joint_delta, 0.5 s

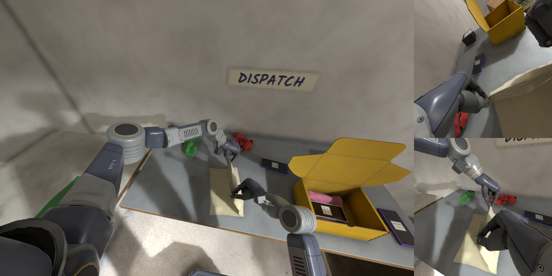R joints -28 -7 22 117 33 -63 15, 421 -45 122, 3 64 -77, 100 5 8, 0, tips 15 38 126, 16 52 126, 7 45 63, -10 43 56, -22 42 51. L joints 11 81 -105 47 123 -46 -52, 606 -17 102, 0 0 -100, -28 96 0, 0, tips 15 -41 125, 16 -54 126, 6 -45 63, -10 -43 56, -22 -42 51. Torso joints 617. Base. Head 10 42. Camera 116 14 685, 73 13 -67, 17 -98 0

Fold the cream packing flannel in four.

R446521430478334508587500t501516495i502487495m500500501r500500500l501499501 L530474504501488494464500t501489496i501511496m500500500r500500500l501501501
